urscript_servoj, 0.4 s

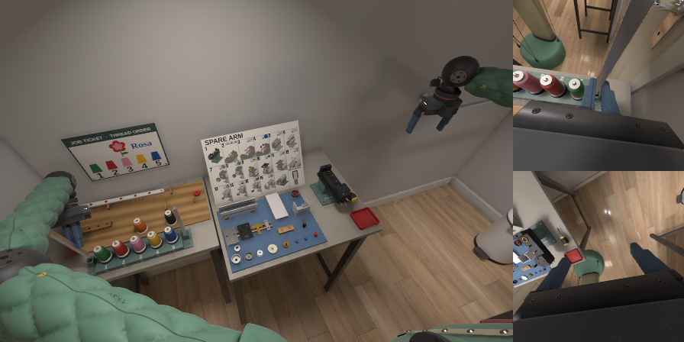R joints 86 58 -79 106 -90 98 -132, 756 -341 1189, 0 0 -100, 0 -100 0, 110. L joints 85 68 -115 51 102 -115 165, 568 898 979, -74 -18 -64, -16 98 -9, 11. Torso joints 802. Base. Camera 125 361 1722, 68 -9 -73, -13 -99 0
servoj([1.4964, 1.0198, -1.3772, 1.8561, -1.5755, 1.7020, -2.3099]) # right
rq_move(0) # right
servoj([1.4793, 1.1946, -2.0127, 0.8845, 1.7873, -2.0056, 2.8858]) # left
rq_move(229) # left
set_torso([0.802])
set_base([0.000, 0.000, 0.0000])

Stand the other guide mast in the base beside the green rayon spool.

servoj([1.4965, 1.0236, -1.3764, 1.8619, -1.5751, 1.7016, -2.3077]) # right
servoj([1.4513, 1.1646, -2.0502, 0.8639, 1.7805, -1.9842, 2.9602]) # left
rq_move(254) # left
set_base([0.000, 0.000, 0.0001])
